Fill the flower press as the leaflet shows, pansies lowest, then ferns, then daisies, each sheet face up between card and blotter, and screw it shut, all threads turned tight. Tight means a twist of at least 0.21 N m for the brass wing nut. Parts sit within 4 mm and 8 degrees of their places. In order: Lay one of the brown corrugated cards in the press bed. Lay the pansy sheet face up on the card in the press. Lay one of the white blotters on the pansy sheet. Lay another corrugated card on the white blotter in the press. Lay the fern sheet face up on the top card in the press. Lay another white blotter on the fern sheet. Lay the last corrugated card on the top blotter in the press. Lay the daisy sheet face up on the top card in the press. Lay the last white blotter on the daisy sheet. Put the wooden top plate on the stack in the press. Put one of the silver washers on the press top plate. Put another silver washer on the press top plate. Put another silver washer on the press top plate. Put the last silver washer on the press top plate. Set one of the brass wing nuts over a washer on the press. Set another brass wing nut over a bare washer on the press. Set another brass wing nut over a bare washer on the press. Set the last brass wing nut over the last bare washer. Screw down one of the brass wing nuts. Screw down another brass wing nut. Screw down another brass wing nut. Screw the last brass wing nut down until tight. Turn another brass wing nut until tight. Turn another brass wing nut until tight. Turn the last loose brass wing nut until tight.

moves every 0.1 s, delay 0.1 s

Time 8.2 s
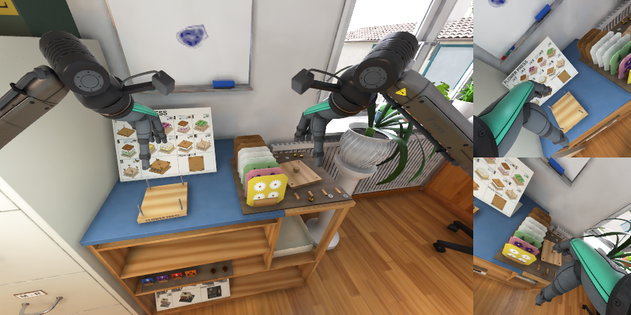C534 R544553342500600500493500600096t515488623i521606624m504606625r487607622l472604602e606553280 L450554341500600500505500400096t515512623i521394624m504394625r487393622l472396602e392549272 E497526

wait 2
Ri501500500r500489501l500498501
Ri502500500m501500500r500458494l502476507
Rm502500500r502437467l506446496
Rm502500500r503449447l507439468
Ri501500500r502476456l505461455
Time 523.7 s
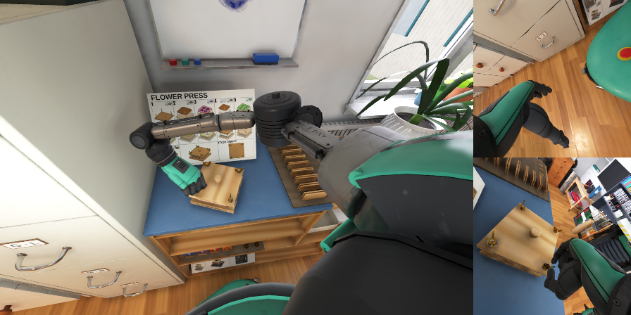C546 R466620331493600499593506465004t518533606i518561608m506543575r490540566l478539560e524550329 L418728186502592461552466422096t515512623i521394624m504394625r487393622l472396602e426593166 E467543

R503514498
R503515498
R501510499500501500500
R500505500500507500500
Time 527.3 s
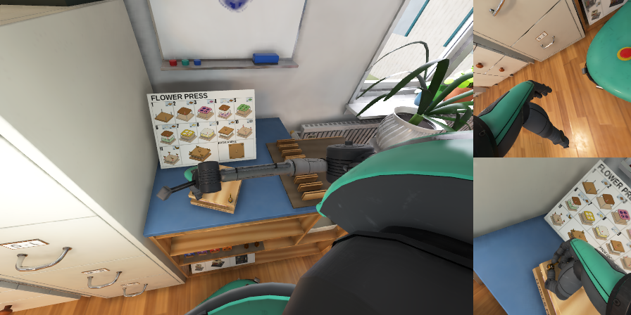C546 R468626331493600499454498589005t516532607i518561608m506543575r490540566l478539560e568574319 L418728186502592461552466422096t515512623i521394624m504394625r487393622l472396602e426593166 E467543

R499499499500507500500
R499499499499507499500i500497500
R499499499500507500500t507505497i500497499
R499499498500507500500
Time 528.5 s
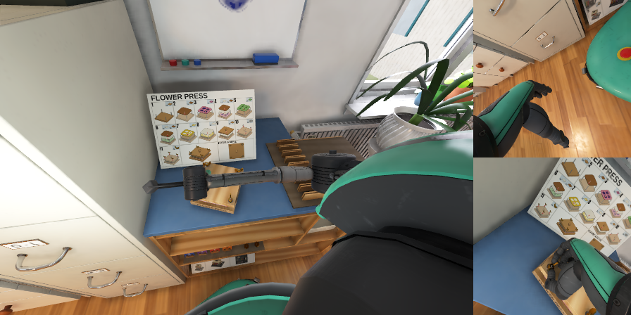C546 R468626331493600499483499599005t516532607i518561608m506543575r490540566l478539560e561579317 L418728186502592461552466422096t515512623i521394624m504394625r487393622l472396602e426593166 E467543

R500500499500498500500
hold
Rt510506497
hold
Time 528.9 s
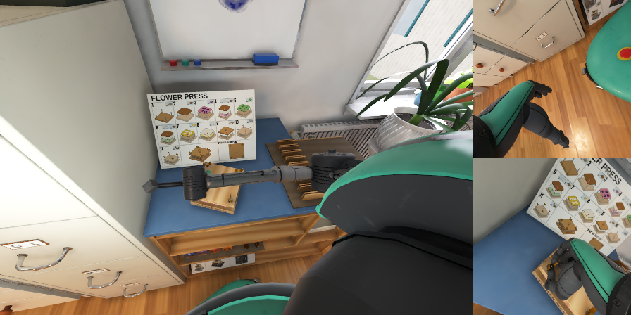C546 R468626331492600499483500599005t516532607i518561608m506543575r490540566l478539560e561579317 L418728186502592461552466422096t515512623i521394624m504394625r487393622l472396602e427593166 E467543

R500499499
R500500499500502500500t510506497
R500500499500504500500
R500501499500506500500
R500502499500507499500t511506497
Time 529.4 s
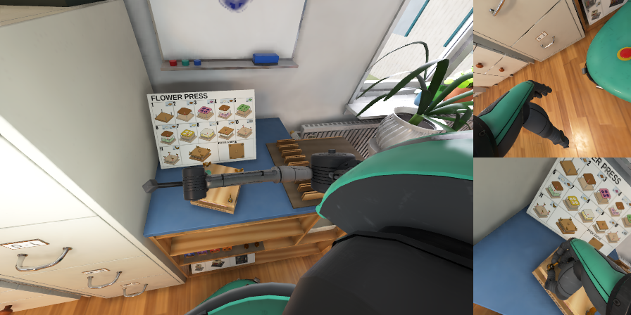C546 R467626331492600499485500599005t516532607i518561608m506543575r490540566l478539560e561579317 L418728186502592461552466422096t515512623i521394624m504394625r487393622l472396602e426593166 E467543

R500502499500507499500
R501502499499505500500t512506497i499495499
R501503499499504500500t513506497
R500500500500499500500
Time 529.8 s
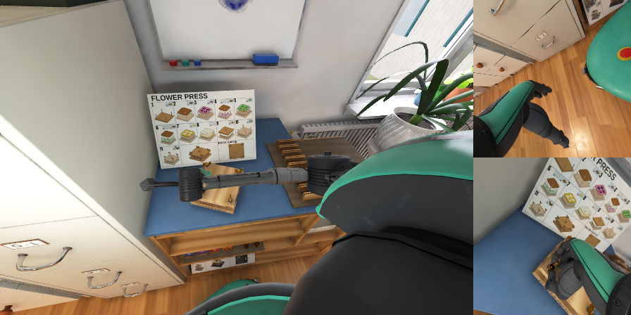C546 R467626332492600500492500600006t515532607i518561608m506543575r490540566l478539560e559580317 L418728186502592462552466422096t515512623i521394624m504394625r487393622l472396602e427593166 E467543

hold
hold
hold
hold
R500500500501484500500t514502497i499500499
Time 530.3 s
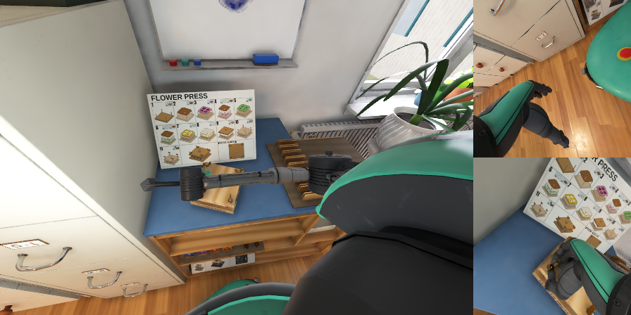C546 R467626332492600500489500599006t515531607i518561608m506543575r490540566l478539560e559580317 L418728186502592461552466422096t515512623i521394624m504394625r487393622l472396602e427593166 E467543

R500500501503465500500i499501499
R500500501503455500500t513502497
R499498501503456500500t509501498i498502499e530472507
R499492501502467501500t503500499i499502500
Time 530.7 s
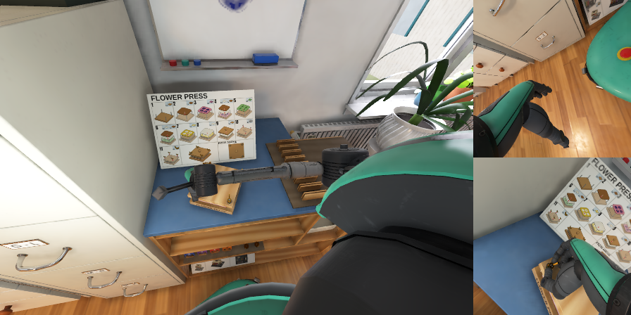C546 R467626332493600500452497588006t526532605i518562607m506543575r490540566l478539560e568574318 L418728186502592462552466422096t515512623i521394624m504394625r487393622l472396602e426593166 E467543

R500486501502479501500t498499500i499502500
R501484501501490501500t491497502
R501485501500496500500t490497502
R500490501t492498502
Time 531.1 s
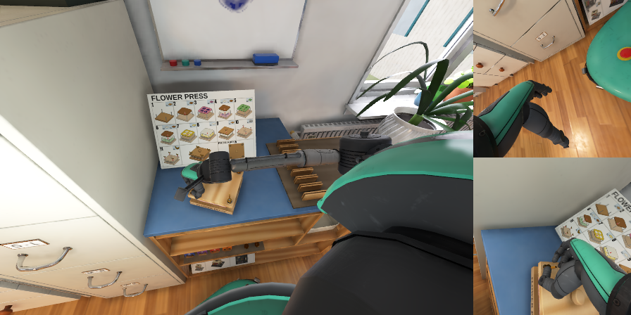C546 R468622332493600500425494566007t526531605i518564607m506543575r490540566l478539560e575566320 L418728186502592461552466422096t515512623i521394624m504394625r487393622l472396602e427593166 E467543

hold
Rt498500500
hold
hold
R501487500t499494501i499506500
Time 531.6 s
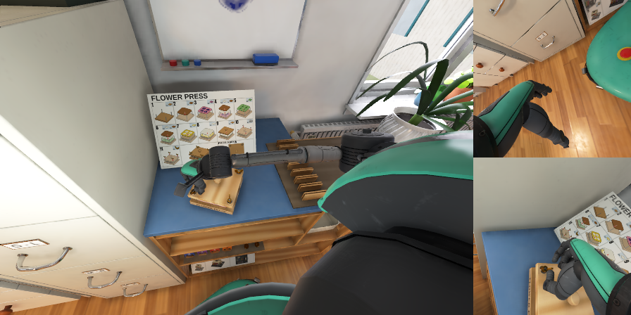C546 R467620332493600500425495566009t518530606i518564607m506543575r490540566l478539560e575565321 L418728186502592461552466422096t515512623i521394624m504394625r487393622l472396602e427593166 E467543

R504474500t499489500i499511500
R515464503t498487502i498514502
R528462505t499490501
R539464506t499494501
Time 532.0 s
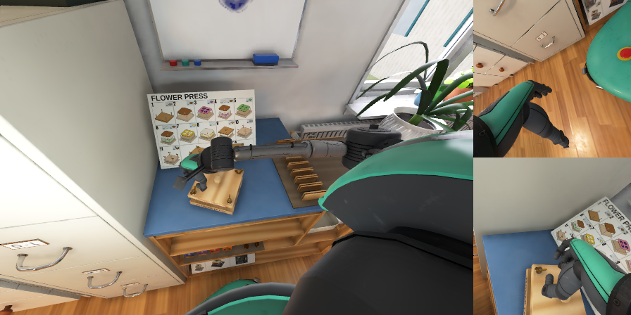C546 R470611332493600500425495566024t517520607i516574608m506543575r490540566l478539560e578562321 L418728186502592461552466422096t515512623i521394624m504394625r487393622l472396602e427593166 E467543

R544469507
R545472508
R543474507
R534479506
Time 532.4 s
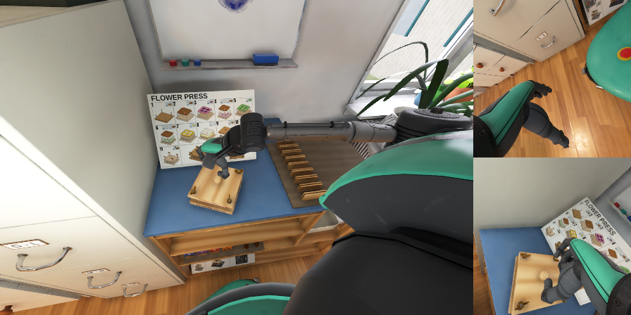C546 R486598335493600500425494566032t516514608i516579609m506543575r490540566l478539560e594547315 L418728186502592462552466422096t515512623i521394624m504394625r487393622l472396602e426593166 E467543

R523486504
R511493502
hold
hold
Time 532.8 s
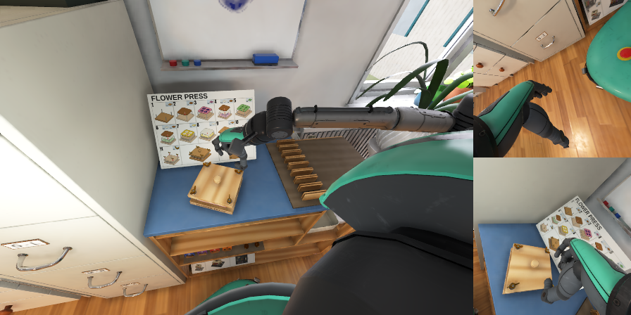C546 R497592337493600500425495566032t516514608i516579609m506543575r490540566l478539560e603537307 L418728186502592462552466422096t515512623i521394624m504394625r487393622l472396602e426593166 E467543

hold
hold
hold
hold
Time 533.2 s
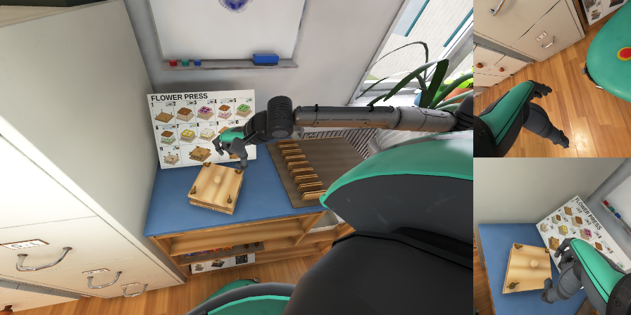C546 R497592337493600500425495566032t516514608i516579609m506543575r490540566l478539560e603537307 L418728186502592461552466422096t515512623i521394624m504394625r487393622l472396602e427593166 E467543

hold
hold
hold
hold
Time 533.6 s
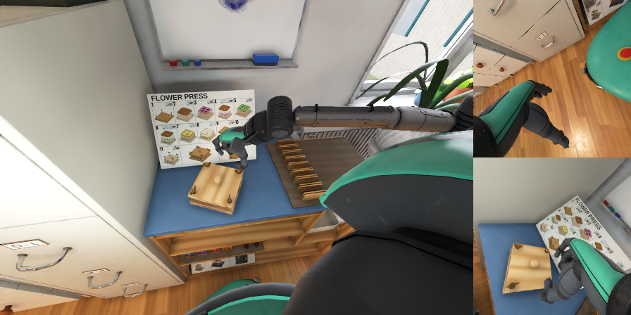C546 R497592337493600500425495566032t516514608i516579609m506543575r490540566l478539560e603537307 L418728186502592461552466422096t515512623i521394624m504394625r487393622l472396602e426593166 E467543

hold
hold
hold
hold
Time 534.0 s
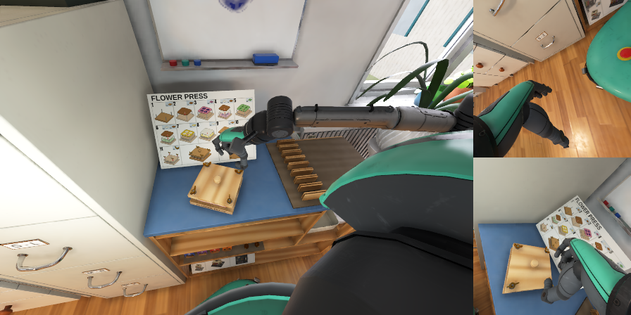C546 R497592337493600500425495566032t516514608i516579609m506543575r490540566l478539560e603537307 L418728186502592461552466422096t515512623i521394624m504394625r487393622l472396602e426593166 E467543

done
